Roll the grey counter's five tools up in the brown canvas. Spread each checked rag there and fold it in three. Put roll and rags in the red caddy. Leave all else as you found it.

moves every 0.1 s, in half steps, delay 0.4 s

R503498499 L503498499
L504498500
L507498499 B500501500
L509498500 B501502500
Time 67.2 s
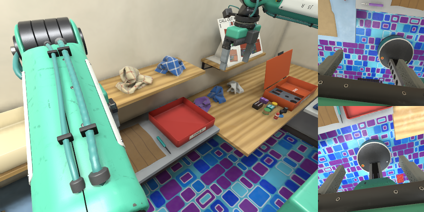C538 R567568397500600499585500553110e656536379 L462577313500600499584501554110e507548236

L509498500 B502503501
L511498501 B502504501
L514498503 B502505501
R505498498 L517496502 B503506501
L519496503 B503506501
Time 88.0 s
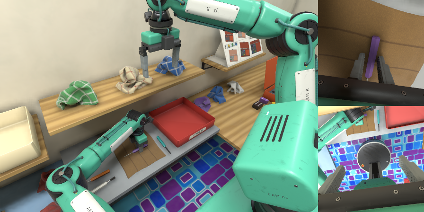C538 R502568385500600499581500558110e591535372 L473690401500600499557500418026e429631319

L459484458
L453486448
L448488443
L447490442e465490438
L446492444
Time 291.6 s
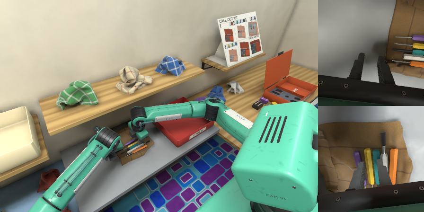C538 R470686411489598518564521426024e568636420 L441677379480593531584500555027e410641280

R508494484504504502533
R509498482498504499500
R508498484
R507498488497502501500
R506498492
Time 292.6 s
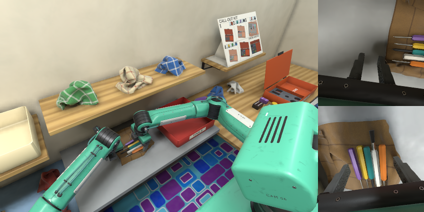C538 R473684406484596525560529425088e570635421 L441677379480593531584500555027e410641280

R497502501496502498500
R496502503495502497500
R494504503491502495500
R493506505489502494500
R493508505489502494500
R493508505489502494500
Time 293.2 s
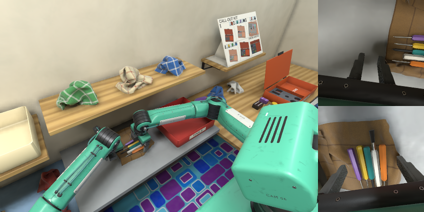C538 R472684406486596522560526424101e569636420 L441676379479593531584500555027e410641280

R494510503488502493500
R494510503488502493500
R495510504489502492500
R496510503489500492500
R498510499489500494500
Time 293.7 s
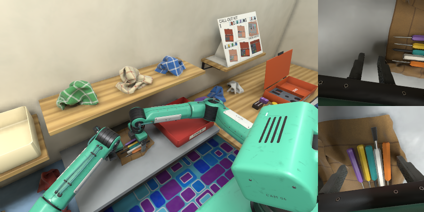C538 R470687408492599513559515421101e565637419 L441677379479593531584500555027e410641280

R502508501491500495500
R502504501495500497500
R503502499
hold
R503498499500500500500
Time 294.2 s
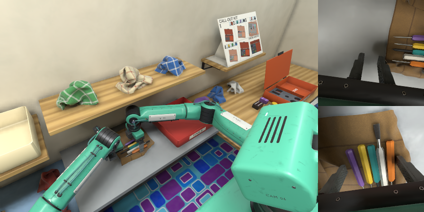C538 R468690408499600502559503419101e561639417 L441677379480593531584500555027e410641280

hold
hold
R501498503500500500496
R500498504
R500498504500500500496
R500498504
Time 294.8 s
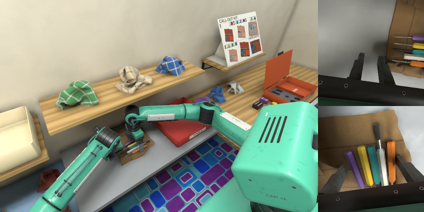C538 R468691408500600500559500419101e561639416 L441677379480593531584500555027e410641280

R500498504501500503496
R498498504
R500498504500500500496
R501498503
R501498503500500500496
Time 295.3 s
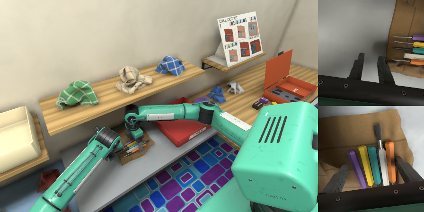C538 R467691410500600500559500419090e560639416 L441677379480593531584500555027e410641280

R501498503
R500498504500500500496
hold
R501498503500500500496
R501498503
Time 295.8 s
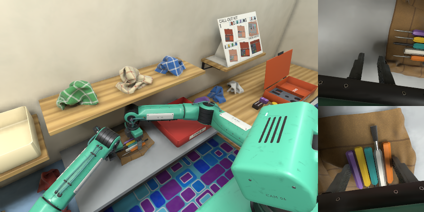C538 R467691411500600500559500419082e560639416 L441677379480593531584500555027e410641280

R498498504500500500496
hold
R501498503
hold
hold
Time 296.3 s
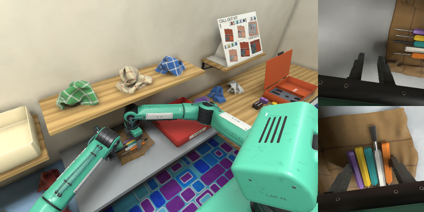C538 R466691412500600500559499419077e559639415 L441677379480593531584500555027e410641280

hold
hold
hold
hold
hold
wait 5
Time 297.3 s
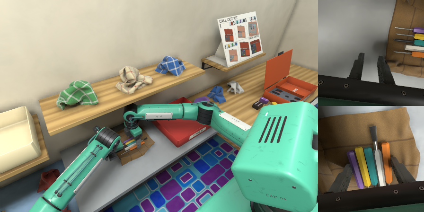C538 R466691413500600500559500419077e559639415 L441677379480593531584500555027e410641280

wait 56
R502498501
R498498504
R497498505
R496498507
R498498508
R497498510502502501500
R497498510
R495498509
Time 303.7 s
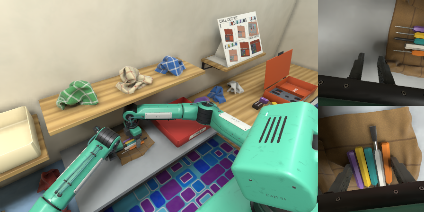C538 R465691413500600500559499419077e558639415 L441677379480593531584500555027e410641280

R494498511
R496496512
R497496510
R497496505499502502496
R498498504
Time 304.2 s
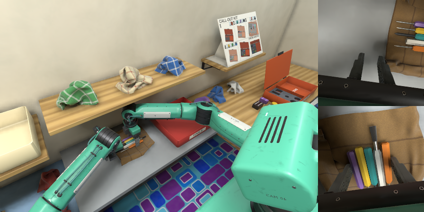C538 R463691416500600500559500419077e556638414 L441677379480593531584500555027e410641280

R500498504502500501496
hold
R503498499500500500496
hold
R503498499500500500497
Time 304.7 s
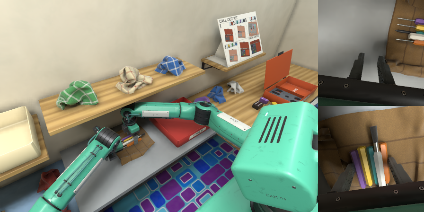C538 R462691418500600500558500418070e555638413 L441676379480593531584500555027e410641280

hold
hold
R501498498501500503500
R499498497503500504500
R499498497505500503500
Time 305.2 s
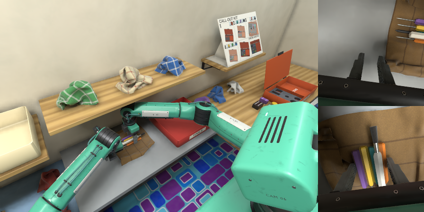C538 R462691419500600500558500418062e555637413 L441677379480593531584500555027e410641280

R501496498505500503500
R503496499505500503500
R504496500505500503500
R503496499503500504500
R503496499503500504500
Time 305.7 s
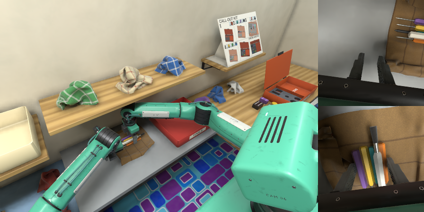C538 R461691418498600503558504419062e556637414 L441677379480593531584500555027e410641280

R503496499505500503500
R503496499505500503500
hold
hold
hold
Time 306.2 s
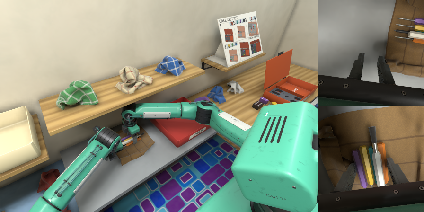C538 R461690418495600506558508419062e557637414 L441676379480593531584500555027e410641280

hold
hold
hold
R502498501
R501498503
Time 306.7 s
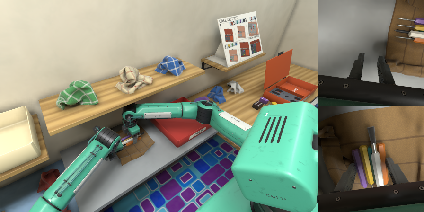C538 R461690418494599509558510419061e557637415 L441677379480593531584500555027e410641280

R500498504
R499498506
R498498508
R498498508
R498498508
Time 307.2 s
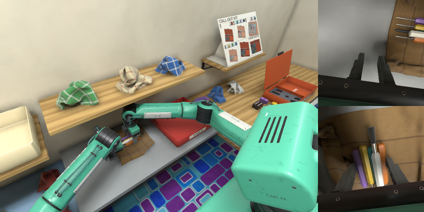C538 R461690419494599508558510419061e557637415 L441677379480593531584500555027e410641280

R498500508498500499500
R496500507
R496500507496500498500
R499500506496500498500
R500500504496500498500
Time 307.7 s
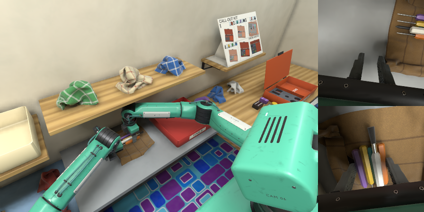C538 R460690421494599508558510419061e556636414 L441677379480593531584500555027e410641280

R501498503
R502498501498500499500
R504498502
hold
hold
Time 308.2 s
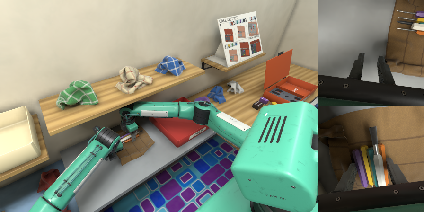C538 R458690423496600505558506419060e553636412 L441677379480593531584500555027e410641280

hold
hold
R503496499
R503494499502502501500
R501492498
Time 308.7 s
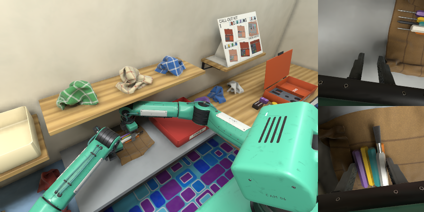C538 R458690423497600504558505419060e553636412 L441677379480593531584500555027e410641280

R504492497504500502500
R504492497
R503490499504500502500
R503490499505500503500
R503490499505500503500
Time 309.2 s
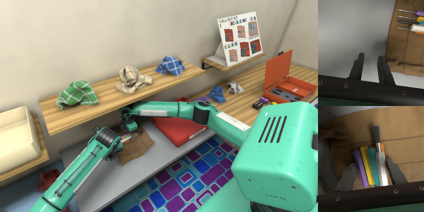C538 R458690423497600505557506418060e553636412 L441677379480593531584500555027e410641280

R503490499505500503500
R502490501
R501492503503500504500
R499494502
R501496503502500501500
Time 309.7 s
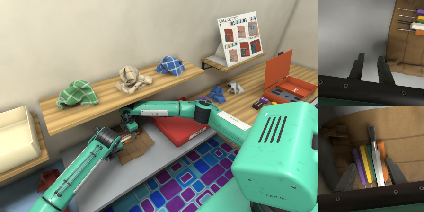C538 R458688423495599509557511419060e555635413 L441677379480593531584500555027e410641280

R500496504
R500498504
hold
R502498501
hold
